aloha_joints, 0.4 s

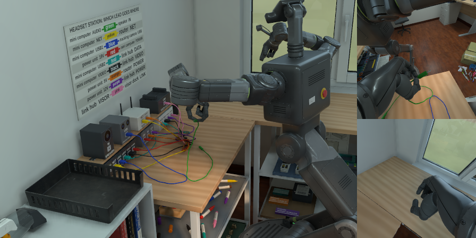R joints 84 77 -51 138 -116 107 -65, 397 -336 327, 35 21 -91, 52 -85 1, 6, tips 18 32 107, 18 63 107, 7 44 74, -10 40 66, -21 39 59. L joints 123 69 -117 118 -53 114 89, 251 360 245, -15 41 -90, 88 46 7, 0, tips 16 -40 107, 19 -53 109, 6 -45 62, -10 -44 56, -22 -42 51. Torso joints 252. Base. Camera -786 1531 907, 65 -66 -38, -73 -68 -6
[2.140, 1.196, -2.048, 2.055, -0.923, 1.996, 1.547, 0.00, 0.016, -0.040, 0.107, 0.019, -0.053, 0.109, 0.006, -0.045, 0.062, -0.010, -0.044, 0.056, -0.022, -0.042, 0.051, 1.467, 1.344, -0.895, 2.408, -2.016, 1.874, -1.138, 0.07, 0.018, 0.032, 0.107, 0.018, 0.063, 0.107, 0.007, 0.044, 0.074, -0.010, 0.040, 0.066, -0.021, 0.039, 0.059, 0.252, 0.000, 0.000, 0.000]

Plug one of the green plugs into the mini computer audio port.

[2.045, 1.215, -2.091, 2.092, -1.227, 1.978, 1.197, 0.00, 0.023, -0.069, 0.081, 0.027, -0.025, 0.081, 0.006, -0.045, 0.063, -0.010, -0.044, 0.056, -0.022, -0.042, 0.050, 1.460, 1.346, -0.900, 2.409, -2.023, 1.868, -1.136, 0.06, 0.018, 0.032, 0.107, 0.018, 0.063, 0.107, 0.007, 0.044, 0.074, -0.010, 0.040, 0.065, -0.021, 0.039, 0.059, 0.254, 0.000, 0.000, 0.000]
